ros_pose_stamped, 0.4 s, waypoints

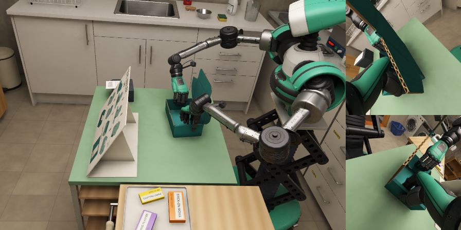R 520 -94 849, -1 0 -100, -42 91 1, 4, tips 14 37 124, 20 57 125, 3 55 125, -13 52 122, -28 54 110. L 465 96 858, 0 3 -100, -25 97 3, 41, tips 15 -19 125, 21 -75 125, 4 -76 126, -12 -75 121, -28 -78 109. Base. Camera 572 1133 1683, -1 -80 -60, -99 -5 9
right_pose: {position: {x: 0.5197, y: -0.0938, z: 0.8494}, orientation: {x: 0.216, y: -0.976, z: -0.002, w: 0.004}}
right_gripper: {position: 0.0037}
right_thumb: {thumb_x: 0.0144, thumb_y: 0.0373, thumb_z: 0.1240}
right_index: {index_x: 0.0203, index_y: 0.0571, index_z: 0.1248}
right_middle: {middle_x: 0.0032, middle_y: 0.0550, middle_z: 0.1246}
right_ring: {ring_x: -0.0127, ring_y: 0.0518, ring_z: 0.1218}
right_little: {little_x: -0.0280, little_y: 0.0540, little_z: 0.1096}
left_pose: {position: {x: 0.4652, y: 0.0959, z: 0.8578}, orientation: {x: -0.124, y: 0.992, z: 0.016, w: 0.002}}
left_gripper: {position: 0.0414}
left_thumb: {thumb_x: 0.0150, thumb_y: -0.0188, thumb_z: 0.1245}
left_index: {index_x: 0.0210, index_y: -0.0746, index_z: 0.1253}
left_middle: {middle_x: 0.0039, middle_y: -0.0758, middle_z: 0.1257}
left_ring: {ring_x: -0.0123, ring_y: -0.0753, ring_z: 0.1212}
left_little: {little_x: -0.0276, little_y: -0.0776, little_z: 0.1094}
base: {forward: 0.0000, left: 0.0000, turn_left: 0.000}

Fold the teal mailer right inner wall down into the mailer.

right_pose: {position: {x: 0.5198, y: -0.0939, z: 0.8496}, orientation: {x: 0.216, y: -0.976, z: -0.002, w: 0.004}}
right_gripper: {position: 0.0000}
right_thumb: {thumb_x: 0.0139, thumb_y: 0.0459, thumb_z: 0.1210}
right_index: {index_x: 0.0203, index_y: 0.0516, index_z: 0.1229}
right_middle: {middle_x: 0.0032, middle_y: 0.0531, middle_z: 0.1242}
right_ring: {ring_x: -0.0127, ring_y: 0.0504, ring_z: 0.1213}
right_little: {little_x: -0.0279, little_y: 0.0541, little_z: 0.1096}
left_pose: {position: {x: 0.4647, y: 0.0981, z: 0.8556}, orientation: {x: -0.124, y: 0.992, z: 0.019, w: 0.002}}
left_gripper: {position: 0.0338}
left_thumb: {thumb_x: 0.0150, thumb_y: -0.0238, thumb_z: 0.1245}
left_index: {index_x: 0.0210, index_y: -0.0696, index_z: 0.1253}
left_middle: {middle_x: 0.0039, middle_y: -0.0746, middle_z: 0.1259}
left_ring: {ring_x: -0.0123, ring_y: -0.0713, ring_z: 0.1212}
left_little: {little_x: -0.0276, little_y: -0.0736, little_z: 0.1094}
